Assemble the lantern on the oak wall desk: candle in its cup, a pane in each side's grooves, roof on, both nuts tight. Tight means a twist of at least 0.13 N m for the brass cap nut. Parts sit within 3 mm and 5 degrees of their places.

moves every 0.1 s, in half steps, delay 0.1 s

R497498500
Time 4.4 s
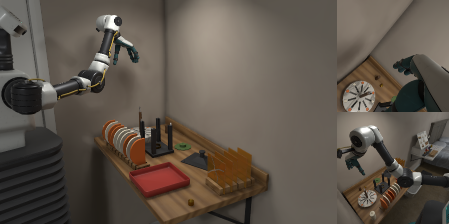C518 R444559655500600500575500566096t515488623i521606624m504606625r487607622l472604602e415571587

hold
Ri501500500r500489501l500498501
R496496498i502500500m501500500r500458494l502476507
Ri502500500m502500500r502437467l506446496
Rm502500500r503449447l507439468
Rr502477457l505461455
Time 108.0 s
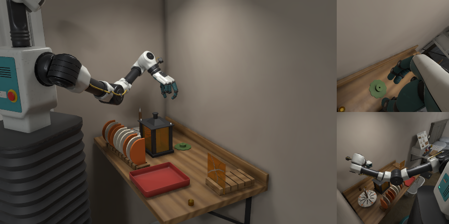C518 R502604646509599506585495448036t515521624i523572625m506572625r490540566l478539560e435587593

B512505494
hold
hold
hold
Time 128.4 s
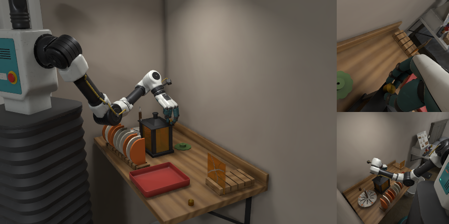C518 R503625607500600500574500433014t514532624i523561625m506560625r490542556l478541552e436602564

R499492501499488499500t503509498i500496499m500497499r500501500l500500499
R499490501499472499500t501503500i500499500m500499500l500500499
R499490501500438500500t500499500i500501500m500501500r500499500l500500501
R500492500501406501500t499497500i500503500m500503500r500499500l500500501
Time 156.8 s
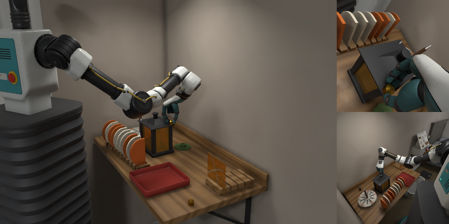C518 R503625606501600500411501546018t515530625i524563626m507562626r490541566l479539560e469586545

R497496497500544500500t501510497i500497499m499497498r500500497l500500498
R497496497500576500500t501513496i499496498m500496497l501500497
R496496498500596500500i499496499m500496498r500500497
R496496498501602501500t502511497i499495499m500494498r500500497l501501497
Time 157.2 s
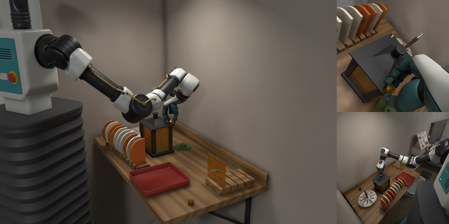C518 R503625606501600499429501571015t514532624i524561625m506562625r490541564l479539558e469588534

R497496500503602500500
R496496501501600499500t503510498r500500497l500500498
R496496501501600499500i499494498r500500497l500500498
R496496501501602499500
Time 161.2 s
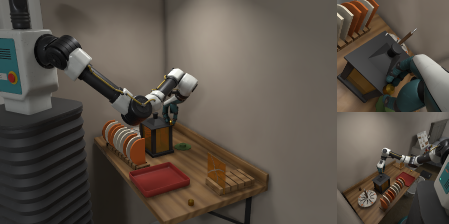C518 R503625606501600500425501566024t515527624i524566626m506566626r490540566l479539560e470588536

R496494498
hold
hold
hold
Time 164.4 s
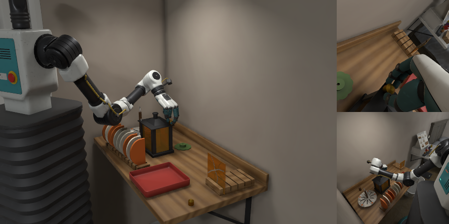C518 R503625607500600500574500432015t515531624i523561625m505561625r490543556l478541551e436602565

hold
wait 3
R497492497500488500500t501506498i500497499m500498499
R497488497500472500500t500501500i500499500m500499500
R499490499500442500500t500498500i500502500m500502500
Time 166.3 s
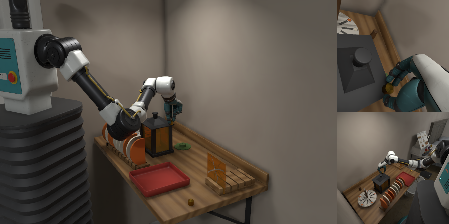C518 R503624606501600499513501599023t515527624i524566626m506566625r490539564l479539557e465592515

R501496501501400501500
R500496500501398501500
R499496501500398503500
R496496501500430503500
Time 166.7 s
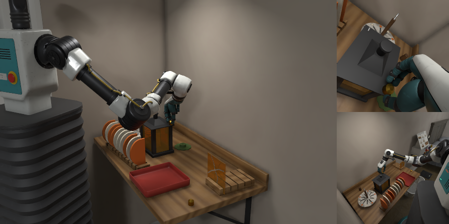C518 R503624606501600500452501588023t515527624i524566626m506566625r490540566l478539559e469588524

R496494501500468503500
hold
hold
hold
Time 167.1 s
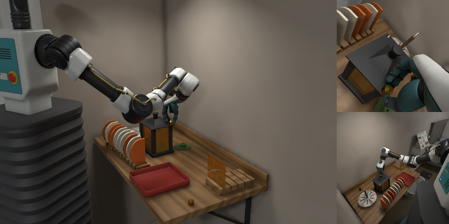C518 R503624607499600500427499568023t515527624i524566626m506566625r490540566l478539559e470587535

hold
hold
R497500500
hold
hold
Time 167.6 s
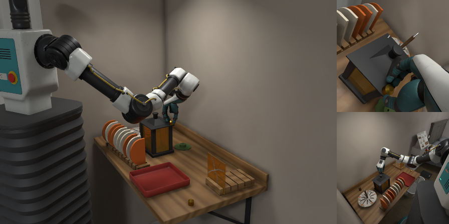C518 R503624606499600500427499568023t515527624i524566626m506566625r490540566l478539559e470588535

hold
R497500500500500497500t500506500i500494500m500496501
R499502501500502497500
R497500500500510500500m500495500
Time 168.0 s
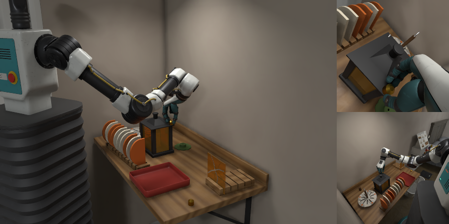C518 R503625606500600500427500568019t515530625i524563626m506564626r490540566l478539559e470588535

R497498500500522500500t500503499i499499499m500499499
R499498499499554499500t501508497i499497498m500498498r500500498l500500499
R499498499499586499500t502510497i499496498m500497498r500500497l501500497
R496496498501600499500t502510497i499495498
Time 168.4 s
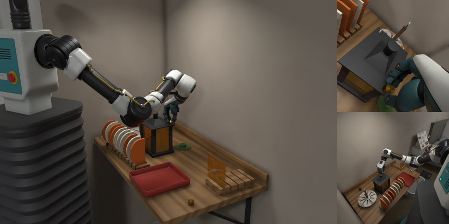C518 R504626606500600498457502590015t514532624i524562625m507562625r490540564l479539558e469589524

R494496500503602500500t502510497i499493498r500500497l501501497
R496496501503600500500m499496498r500500497
R497496503501600499500t503509497l500501498
R497496503499604499500t504509498r500500497l500500498
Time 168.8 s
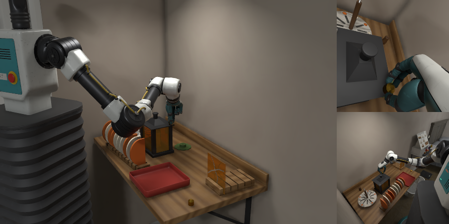C518 R503625606499600500518500598015t513532624i524562625m506562624r490540561l479540555e464592515

R497496503499606499500
R497496503499606499500m500497500r500501497l500501498
R499496501499608499500
R499498501499608499500
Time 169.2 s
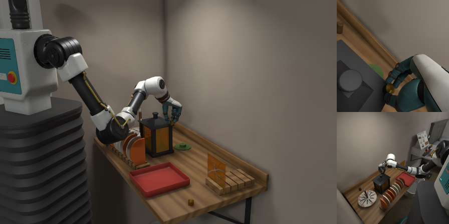C518 R503625606499600501586500551015t513532624i524561625m506561625r490541558l479541552e443608531

R499498501497606500500t505511497r500501498l500501499
R499498501497606500500
R499498501497608500500
R497498503497608500500m500499499r499501499
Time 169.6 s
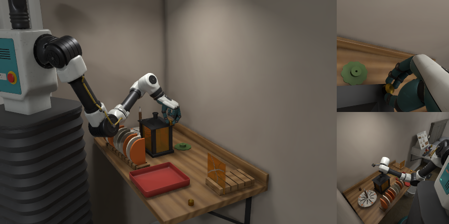C518 R503625606499600501597501478014t512531624i524561625m506560625r490542556l478542551e434608552

R498496504497604500500
R500496503497572500500
R500494500497532500500
hold
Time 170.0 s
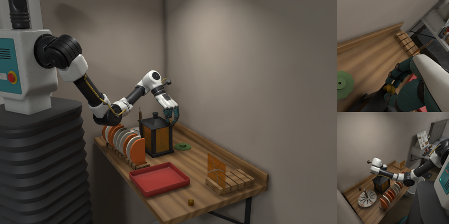C518 R503625607500600501575500433015t514531624i524560625m506562625r490542556l478542551e436602564

hold
R496492498499488501500t503507498i499498499m500498499
R496490498499474501500t500501500i500499500m500499500
R499490499499446501500t499498500i500501500m500502500
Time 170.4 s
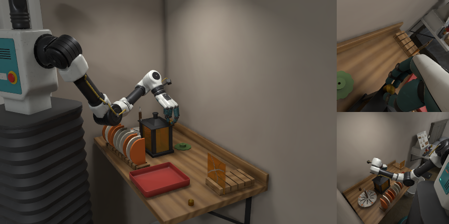C518 R503625607500600500577500437015t516531624i524561625m506562625r490542556l478542551e436602564

R499492499500418500500t499497500i500503500m500504500
R496496498500406500500
R494496497500404500500m500501500
R496496498500402500500
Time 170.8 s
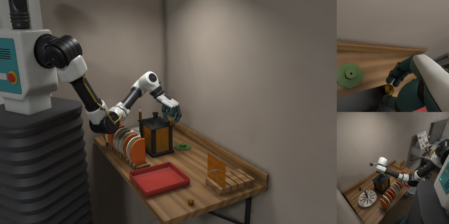C518 R503624606499600500599501488022t515527625i524563625m506565625r490542556l478542551e434607553

R497496500500408500500i500501500m500500501r500500503l501498503
R496498501500442500500i500502500m500501500r500499504l500499502
R496498501500476500500r500498507l501498505
Rm501501500r500500504l500499503
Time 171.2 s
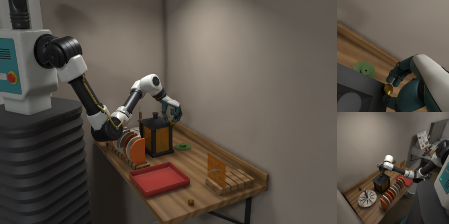C518 R503624606500600499592500539023t515528624i524565625m506565625r490541560l478540554e440609536

Rr500500504
Rr500500502l500500502
R499500501t500505500i500497501m500495500r500499503l501500503
R499504501501500499500
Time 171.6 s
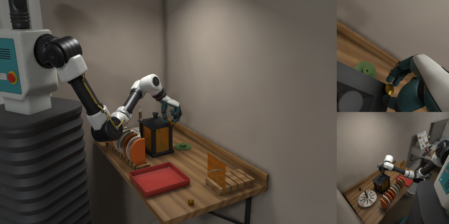C518 R503624606500600499592501540023t515528624i524565625m507566625r490541564l478539557e440609536

R499504501t500505500i500496500m500495500
R499500501500504500500t500500499i500494500
R499498501500512500500t501513496i499494498m500495498r500500499l500500499
R499498501500522500500t502525491i498489496m499490495r500500497l500500497
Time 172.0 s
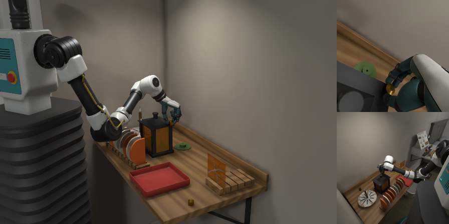C518 R503625607500600500593500538017t515529625i524561626m507562626r490540566l479539559e439609536

R497498500500530500500t504534486i497486494m499486493
R499496501500532500500r500500497
R499496501500534500500m499486493r500500497l501501498
R500496500500534500500m499485493l501501498
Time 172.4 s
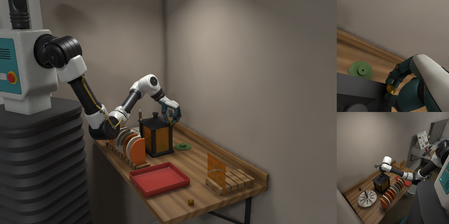C518 R503626607500600500599500514013t512532624i524559625m506561625r490540562l479540556e435609544

R500496500500532500500t508532486r500500497l501501498
R500496500499532499500r500501497l500500498
R499496501499526499500
Rt509532486r500501498l500500498
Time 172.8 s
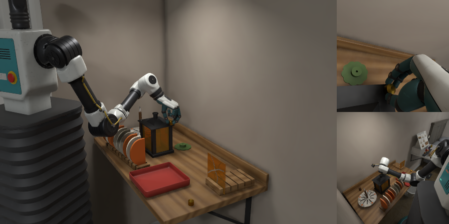C518 R503626607500600500600500495013t511532624i524559625m506561625r490541559l479541553e434609548

R499496499500504500500
hold
Rt510532486i497486494r500501499l500501499
R500496500500502500500
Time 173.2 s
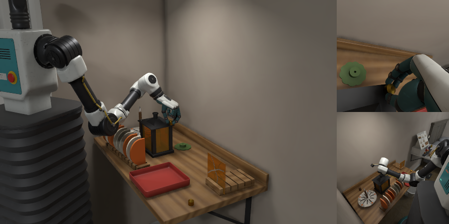C518 R503626607500600500600500491013t511532624i524559625m506561625r490541557l479541552e434608550

R500496500500510500500
R499496499501518499500t511532486r499501499
R497496500501520499500
R499496501499520499500
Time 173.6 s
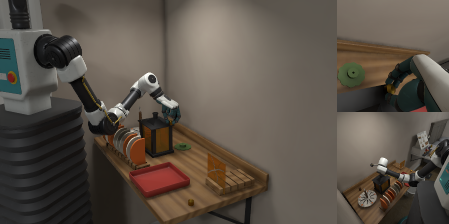C518 R503626607500600501599500483013t512532624i524559625m506561625r490542556l478542551e433608552

R500496500499522499500
R499496499500520500500
R499496499500512500500
Rt512532486
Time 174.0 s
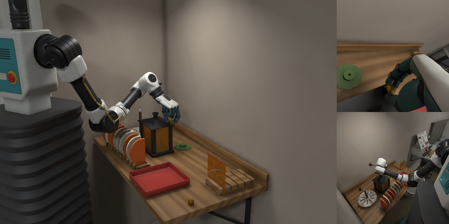C518 R503626607500600500595500470013t512532624i524559625m506561625r489543556l478542551e433607555

R497496500500502500500
hold
hold
R499496501500508500500
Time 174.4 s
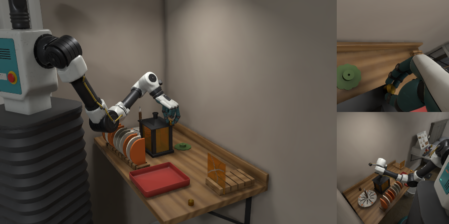C518 R503626607500600500595500469013t512532624i524559625m506561625r489543556l478542551e433607556

R497496500500516500500
Rt513532485m499484492
hold
hold
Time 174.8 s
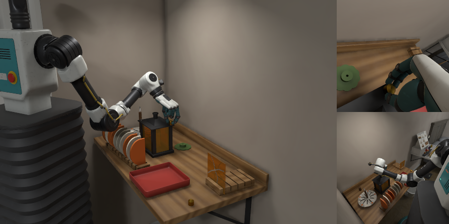C518 R503626607500600500593500463013t513532624i524560625m506561625r489543556l478542551e433606557

R500496500500510500500
R500496500500516500500
hold
R500496500499506499500
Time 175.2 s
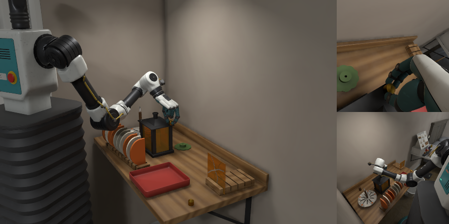C518 R503626607500600500590500457013t513533624i524560625m506561625r489543556l478542551e434605559

hold
hold
hold
Rt492521490i498488495m500486493
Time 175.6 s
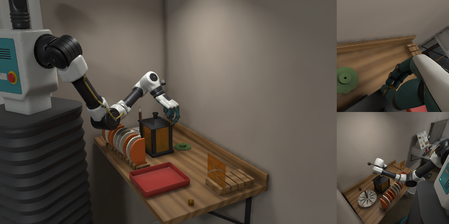C518 R504626607500600499589499455000t529551617i523557624m506557623r489543556l478542551e434605559

Rt491511496i498488496
R489492503501492501500t492507498i499490497m500492496
R489490503501480501500t490493503i500499499m500501499r500500502l501499503
R490490501500472500500t491476506i501509500m500511501r501498507l501498507
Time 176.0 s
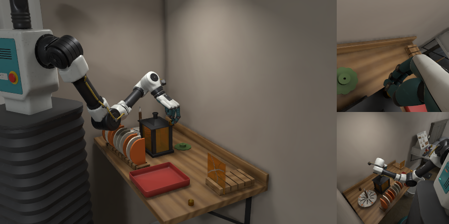C518 R504625606500600500591500459000t528552618i522558625m506556623r489543556l478542551e434605559

R490494501500472500500t490471507i501513501m500514502r501498509l500499505
R492500497499474501500t488469506m500512501l500499503
R496500496500474500500t488478502m500506501r500499503l500500502
R500488497500478500500t495494500m500501500r500500501
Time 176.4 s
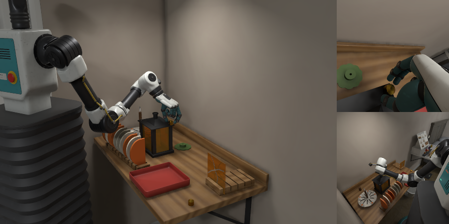C518 R503625607500600500598500479037t515519624i524570625m506572625r490540565l478540557e433607553

R499470499t499503500l500500502
R497458500504498496500t502506500
R494456500513502488500
R493462498519504479500
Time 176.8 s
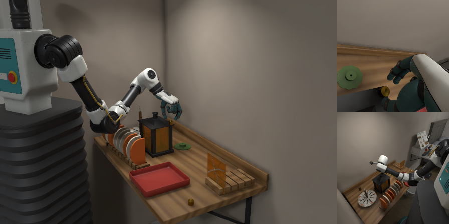C518 R504619607502600502599498484034t514522624i524571626m506571625r490540566l478540559e434607553

R492470494523504472500
R492476494525504471500
R493478496522504474500
R494478497519502479500
